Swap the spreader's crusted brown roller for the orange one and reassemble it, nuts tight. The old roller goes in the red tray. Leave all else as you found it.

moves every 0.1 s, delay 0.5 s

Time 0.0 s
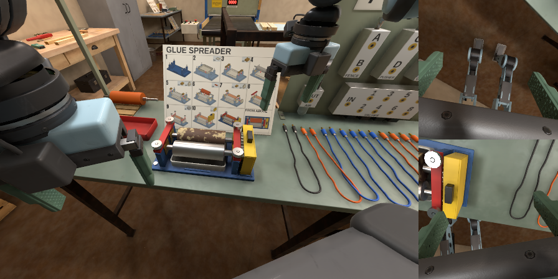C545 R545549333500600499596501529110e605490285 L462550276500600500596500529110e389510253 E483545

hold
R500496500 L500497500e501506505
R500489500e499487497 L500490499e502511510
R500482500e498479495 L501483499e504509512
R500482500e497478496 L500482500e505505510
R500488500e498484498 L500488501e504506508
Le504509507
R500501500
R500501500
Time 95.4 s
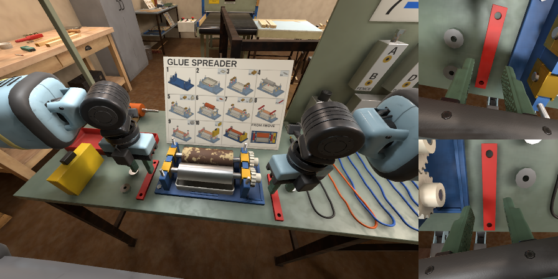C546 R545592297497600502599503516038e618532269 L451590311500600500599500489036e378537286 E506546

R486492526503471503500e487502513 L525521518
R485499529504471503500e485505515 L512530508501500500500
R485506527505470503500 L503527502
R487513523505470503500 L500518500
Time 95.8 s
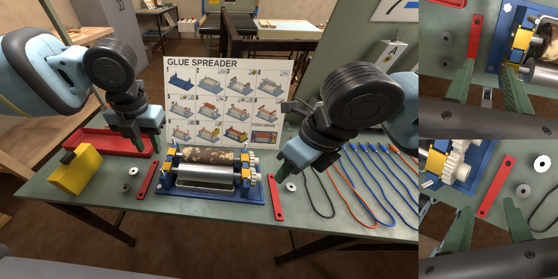C546 R543579300491600502581506558038e619527267 L461575318500600500599500488036e386529291 E506546

R492521515505473502500 L500510500
R496524508505478502500
R498524503503487502500 L500500500
R500522501
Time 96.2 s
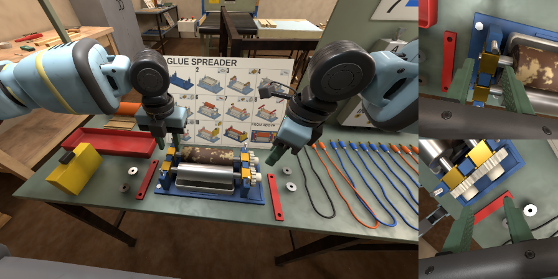C546 R537576311485599502548505588038e614527273 L470584324500600500599500488036e398530298 E506546

R500520500e501507500
R500516499e499504501
R500509500
hold
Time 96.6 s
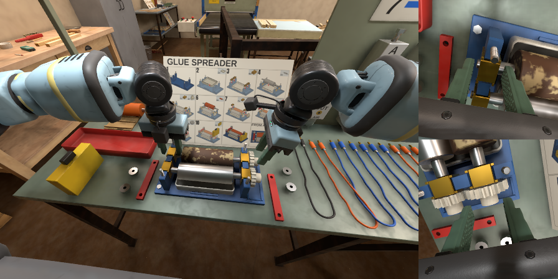C546 R534585317480598502513500599038e610534277 L470588324500600500599500489036e398533298 E506546

hold
hold
R498499500 L500501500
R497499501500500500462 L500501500500500500464
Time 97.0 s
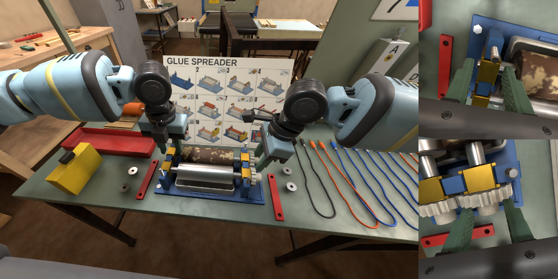C546 R534592317480598502512500599038e611538276 L470587324500600500599500488036e398533298 E506546

R497499501
hold
hold
hold
hold
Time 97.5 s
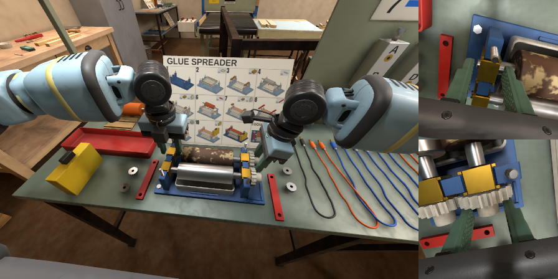C546 R533592317480598502512500599038e611538277 L470587324500600500599500489036e398533298 E506546

hold
hold
hold
hold
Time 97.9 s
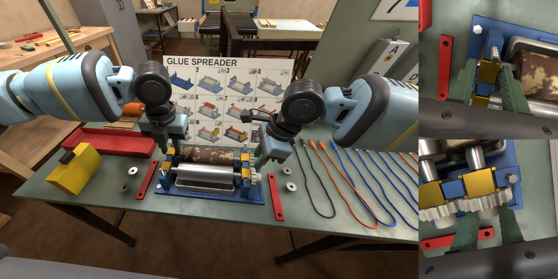C546 R533592317480598502512500599025e610538277 L470587324500600500599500488024e398533298 E506546

R505500499 L500494500
R510500499 L500487500
R512500498 L501480500
R513500498 L499476500
R514500498 L487473497
R515500499 L474473493
R519500503 L460482488
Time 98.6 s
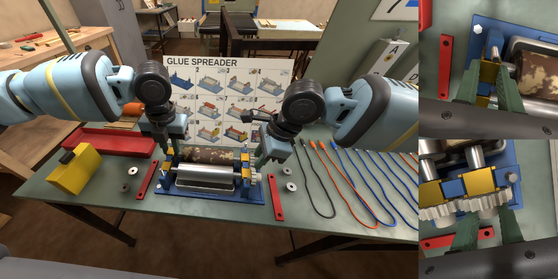C546 R534592317480598502512500599025e611538276 L470587324500600500599500488022e398532298 E506546

R522500508 L451494485e459500472
R519504515 L447500484e457504467
R513509518 L447500485e459506464
R507514513 L447503485
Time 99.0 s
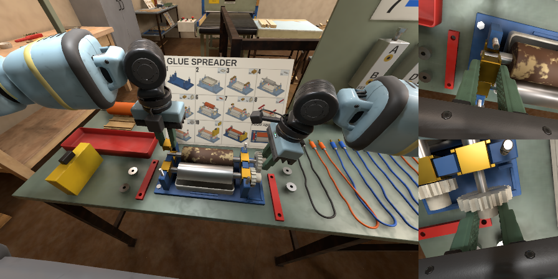C546 R539592316480598503512500599025e615538273 L468577323500600500599500488022e396528297 E506546

R503515506 L450506485
R501513501 L461520488
R500509499 L473535492
R500505500 L487546496
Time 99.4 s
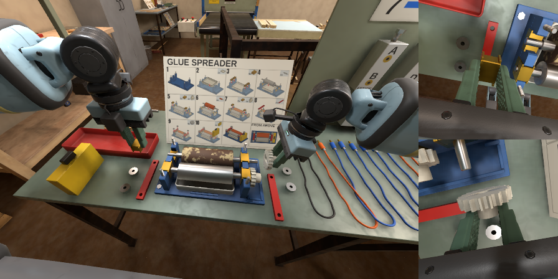C546 R548594320480598503512500599025e618540270 L449573318500600501599500488022e379529285 E506546

L496548498
L500541499e500510500
L500532500500500500500e501507501
L500521500e501506501
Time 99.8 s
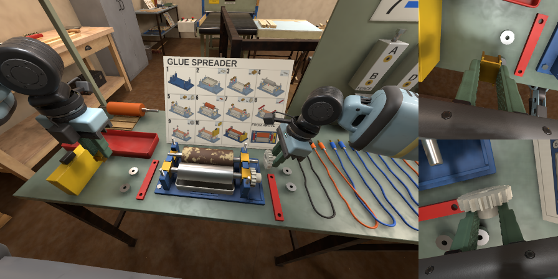C546 R550599324480598503512500599025e618542271 L428577312500600501599500488022e365534269 E506546

L500513500e501504501
L500506500e500502500
Le501499501
L500500500
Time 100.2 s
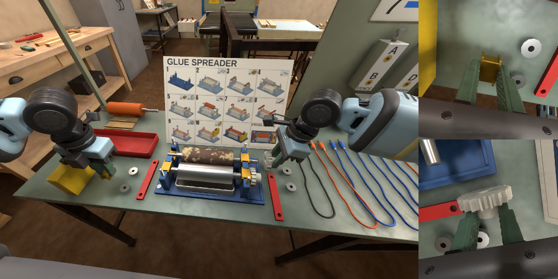C546 R550600323480598503512500599025e618543271 L425596311500600500599500489022e362540266 E506546

hold
R500501500500500499513 L500500500500500500514
hold
hold
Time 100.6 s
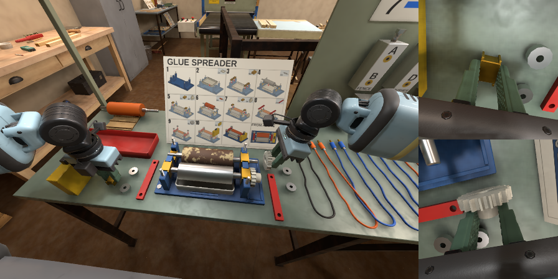C546 R550600324480598503512500599025e618543271 L425603311500600500599500489022e362542266 E506546

hold
R500498500 L500499500
R501493499 L500493500
R503485499e502490498 L500485500499503500528
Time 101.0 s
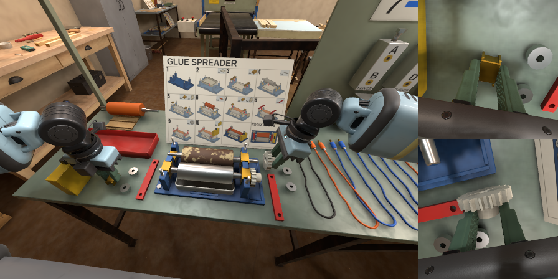C546 R550600323480598503512500599034e618543271 L425603311500600500599500489023e362542266 E506546

R504476500499503500500e503487497 L500473499496512499500
R504470500499508500500e502484497 L501463499494521499500
R502468500498517500500 L501458499493526498500
R500468500497525500500 L501458499492528498500
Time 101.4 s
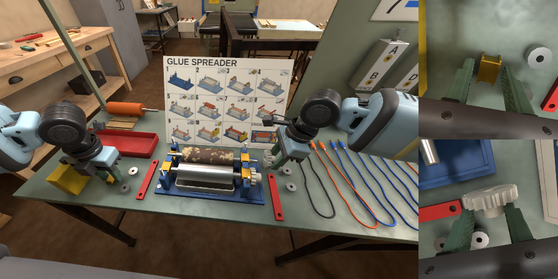C546 R550600323481598503512500599038e618543271 L425603311500600500599500489036e362542266 E506546

R494472500496528499500 L504461500492528498500
R489475499496529499500 L509466503492528497500
R483482498497529499500 L517475507492528496500
R478488496497529498500 L525484510492527495500
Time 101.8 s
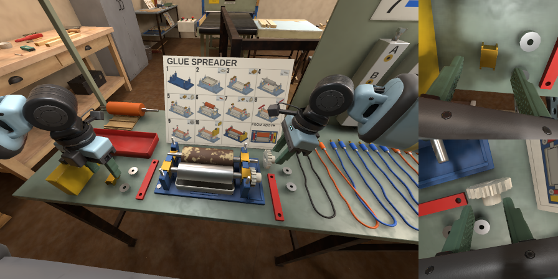C546 R551591323481598503517500598038e619538270 L425592310500600496596498472064e363538267 E506546

R473494495496529498500e479485514 L532492513492527494500e529494531
R469498495496529498500e476484515 L537497516492527493500e533494532
R468500495496529498500e487492509 L538499517492526493500e536490530
R468502495497529497500e472490516 L538498516493526492500e538487527
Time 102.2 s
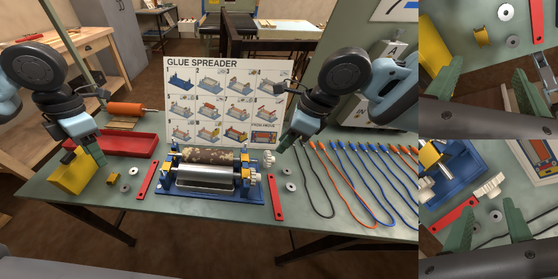C546 R549579323483598505555505584038e617532271 L426575311500599484576490435064e367534272 E506546

R473508495496529496500e472492515 L538498516493526492500e540486524
R479513495496529497500e476497512 L535499516493525493500e542486522
R488520497497527497500e484503509 L528499513495520495500e535490516
R495525498497524497500e488507507 L520500508497513496500e524493510
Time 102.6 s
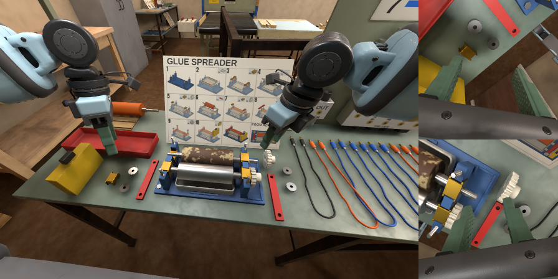C546 R537575321489599505585506553038e608525277 L440570316499596472542475413064e379530285 E506546

R498523499498514498500e494509505 L509500504498507498500
R499516500e499507502 L502499502500502499500
R500508500500501500500
hold
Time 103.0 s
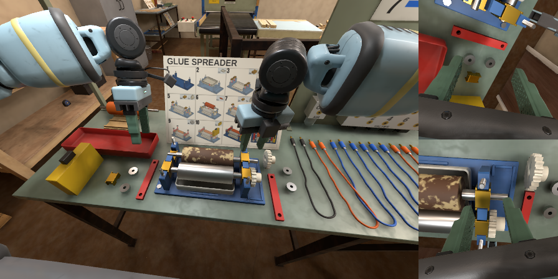C546 R526578319496600503599503511038e597522283 L456569323497592462503462408064e397525296 E506546

hold
R500500500
hold
R500501500
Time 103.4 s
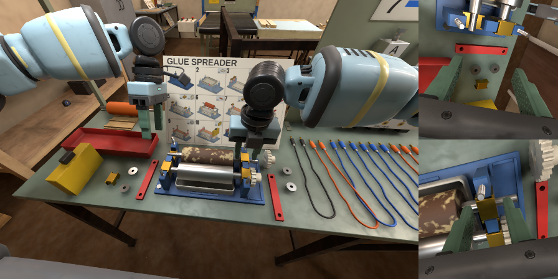C546 R524587318500600500599500489038e593525285 L461568325495591459489459409064e404523299 E506546

R499501500500499500462
hold
hold
hold
hold
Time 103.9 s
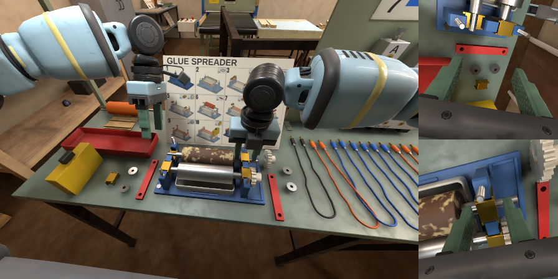C546 R524588318500600500599500488038e593525285 L461568325495591460490459409064e404523299 E506546

hold
R500495500
R500488499
R500481500
R502478498
R508473492
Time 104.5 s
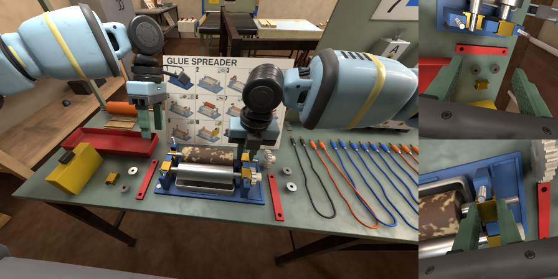C546 R524588318500600500599500489022e593525285 L461568325495591460490459409064e403523299 E506546

R517472484
R527482475e530489480
R535493467e538496475 L502500499
R538499464e542502471 L509502500
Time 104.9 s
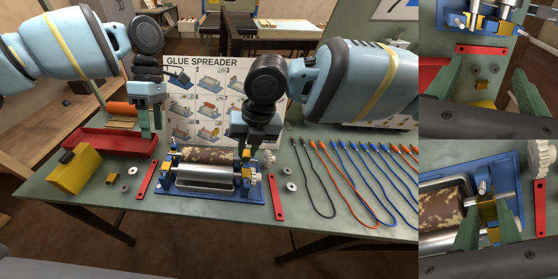C546 R524582318500600500599500489022e593523285 L461568325495591460490459409064e403523299 E506546

R539501464e540503468 L518504501
R538505464e538505466 L530506502
R536510466e535510466 L540508503
R528523475499500500500e527516474 L544509503
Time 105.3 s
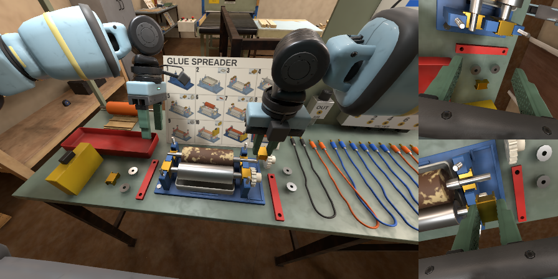C546 R533573310500600501599500489022e601519279 L461568325496591460490459409064e404523299 E506546

R517537484e516520486 L545510502
R507545493e509522496 L544509503
R502546498e504522502 L542509503
R500539500e501517504 L534506502
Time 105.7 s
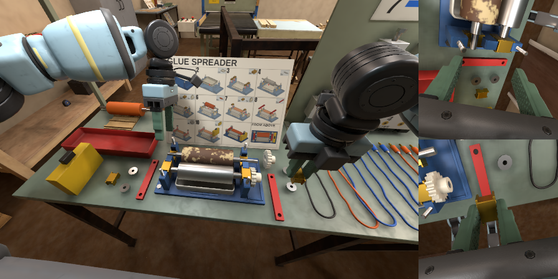C546 R550575294500600501599500489022e619520266 L471571326495591459490459409064e410524301 E506546

R500530499 L524505500
R500519499 L512502500
R499511500
R499505500
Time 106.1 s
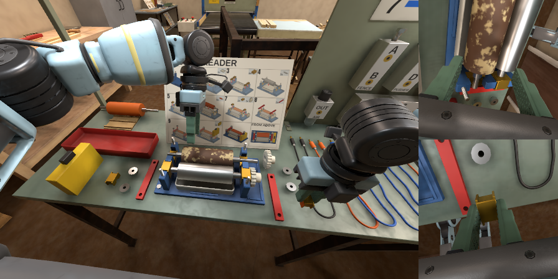C546 R556591288500600500599500489022e627528258 L490575327495591459490459409064e427526305 E506546

hold
R500501500
hold
L500501500
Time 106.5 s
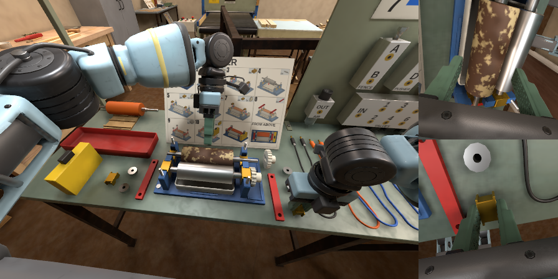C546 R556602288500600500599500489022e627534260 L499575327495591459490459409064e438527306 E506546

L500505498
L499509496
L499514494e496502501
L499517492
L499517492
L499517493
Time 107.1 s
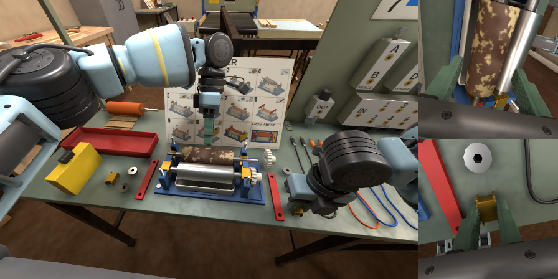C546 R556603288500600500599500489022e626535260 L499576327496591459490459409064e438527306 E506546

L500513494
L500510495
L500506498
hold
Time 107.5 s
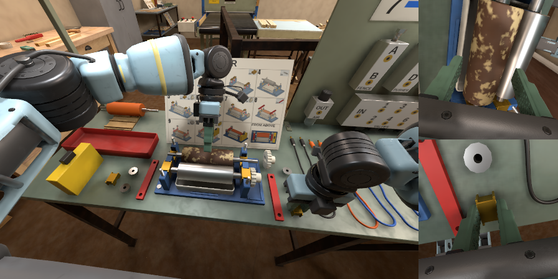C546 R556604288500600500599500489022e626535260 L499582324495591459490459409064e435529306 E506546

L500500500
L500500500500500500460
L500500500500500500460
L500500500500500500460
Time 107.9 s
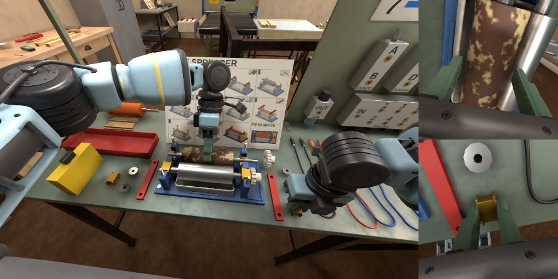C546 R556603288500600500599500489022e626535260 L498588322496591459490459409064e434532307 E506546

L500500500500500500490
L500500500500500500490
L500500500500500500490
hold
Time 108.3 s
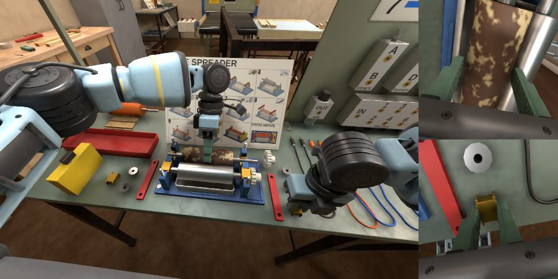C546 R556603288500600500599500489022e626535260 L498589321496591459490459409056e433533307 E506546

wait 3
L500493500
L500486500
L500477500
L501469501
Re500502500 L501459502e503478496
L499453501e503474495
L486458504502500500500e489477494
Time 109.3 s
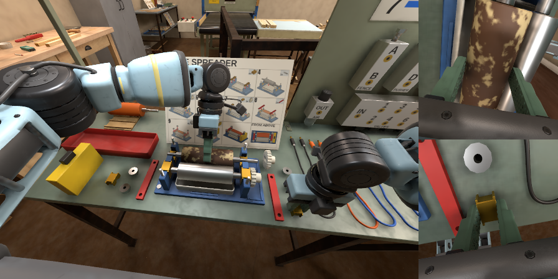C546 R556603288500600500599500489022e626535260 L498587321495591459490459409056e433533306 E506546

L471469508503500500500e476483494
L458482512504500499500e464490494
L452492513505500499500e458496493
L449498514506500500500e457498491
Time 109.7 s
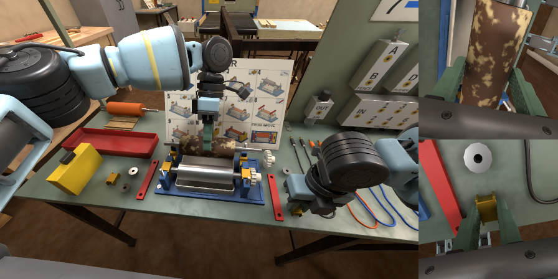C546 R556604288500600500599500489022e626535260 L498574322496591460490459409056e434527306 E506546

L450498514506500500500e460498489
L450498514506500500500e460499486
L449498514506500500500e462500485
L449497514506500499500e464500484
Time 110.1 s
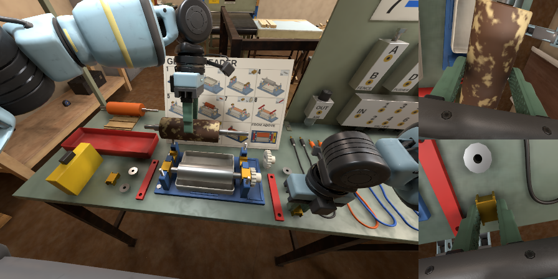C546 R556603288500600500599500489022e626535260 L487563325496593464489464407056e424519303 E506546

L450497514506500499500
L450498514506499500500
L450498513506499500500
L450498513506500500500e473504482
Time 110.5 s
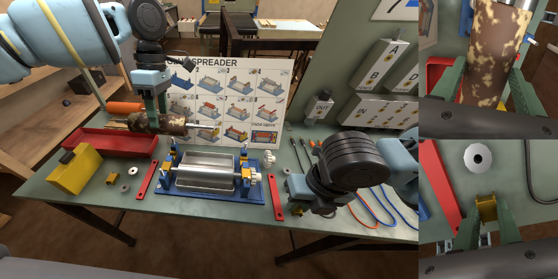C546 R556603288500600500599500489022e627535260 L463563331497597475489474404056e406519299 E506546

L450498513506500500500e475503481
L450498514506500499500e477503481
L451502513506500499500e479507483
L457512512506499500500e482511486
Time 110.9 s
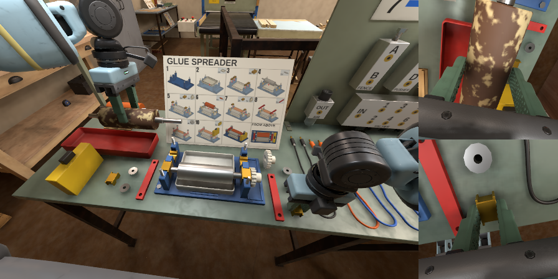C546 R556603288500600500599500489022e627535260 L440563338498599484490484402056e391520292 E506546

L466523509505499500500e485511488
L479532505
L490535502
L497530500
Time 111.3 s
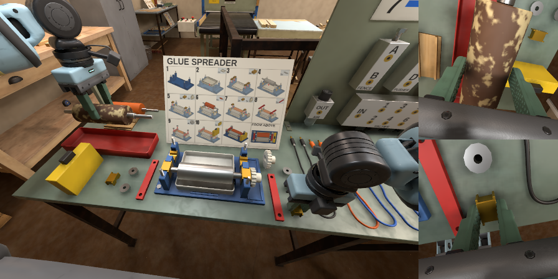C546 R556603288500600500599500489022e627535260 L418564344500600494489494401056e380522284 E506546

L500519500
L501507500
L501500500
hold
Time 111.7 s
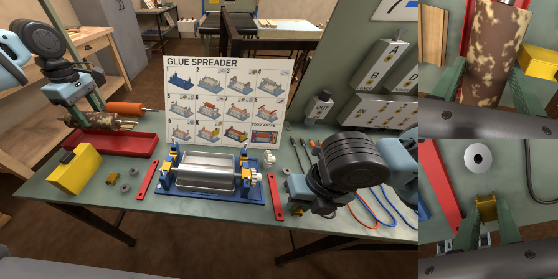C546 R556603288500600500599500489022e627535260 L406576347500600499490499400056e373528278 E506546

hold
hold
hold
L501497499501501500500
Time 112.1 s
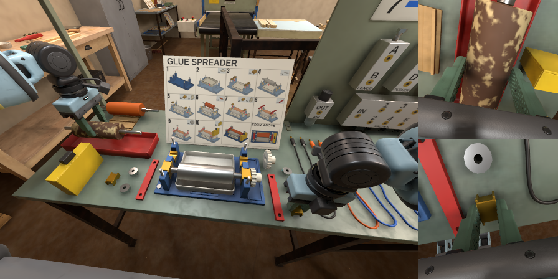C546 R556603288500600500599500489022e627535260 L405584348500600499490499400056e372532278 E506546

hold
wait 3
L503497500
L505498500
L506498499500501501500
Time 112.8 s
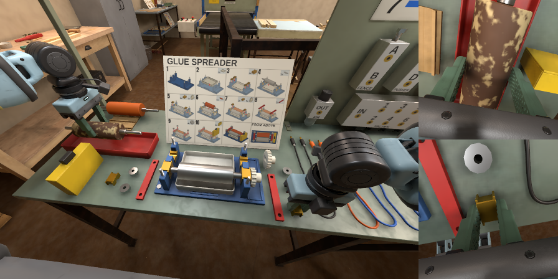C546 R556603288500600500599500489022e627535260 L405584348500600500489500401056e372532278 E506546

L505499499
L503501500500501500500
L501502500
L500502500
L500502499
L500503499
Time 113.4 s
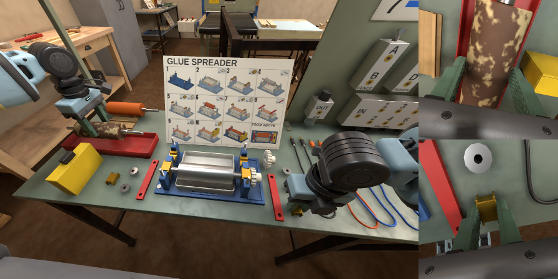C546 R556603288500600500599500489022e627535260 L407584348500600500489500401056e372532279 E506546

L501503500
L501503500
L500502500
L500502499
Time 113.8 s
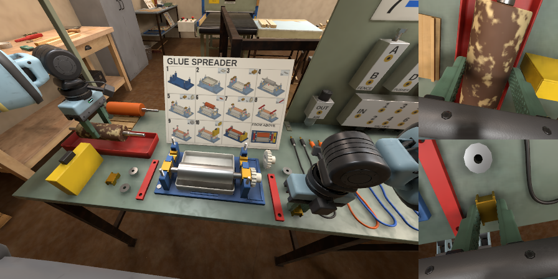C546 R556603288500600500599500489022e627535260 L408586348500600500488500401056e372532279 E506546

L500502499
L500502500
L500502500e500499500
L501503500e500497500
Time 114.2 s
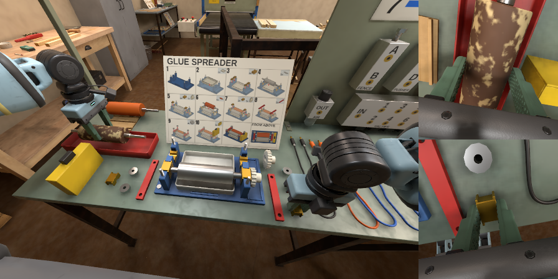C546 R556603288500600500599500489022e627535260 L408588348500600500488500401056e372533279 E506546

L501502500
L500502499
L500502500
L500503500
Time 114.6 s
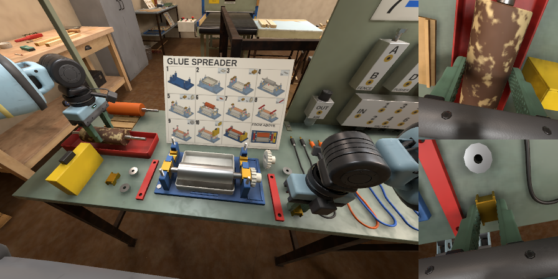C546 R556603288500600500599500489022e627535260 L407590348500600500488500401056e372534279 E506546

L501502500
L501502499
L500502499
L500503499
